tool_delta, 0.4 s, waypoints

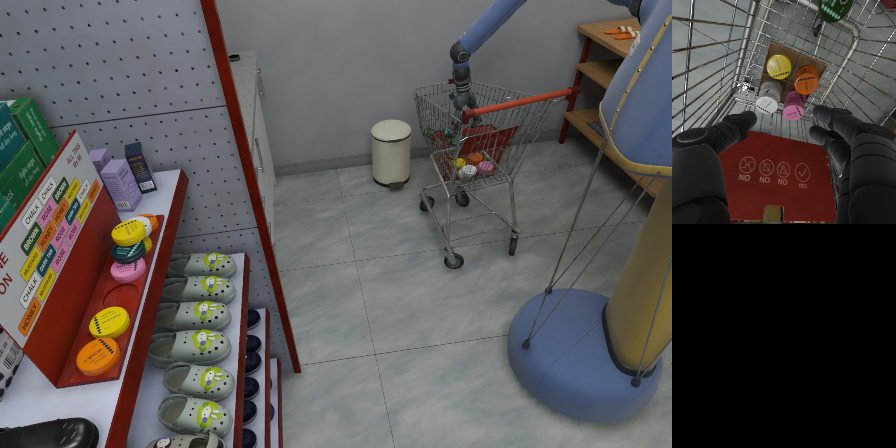R 533 1078 1937, 17 98 -12, 84 -8 54, 72, tips 0 -48 177, 15 47 178, -15 46 178. Base. Camera 1764, -5 64 77, 100 8 0

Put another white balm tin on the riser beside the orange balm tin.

R469450649500499486499t500500500i500500500m500500500 B500500500
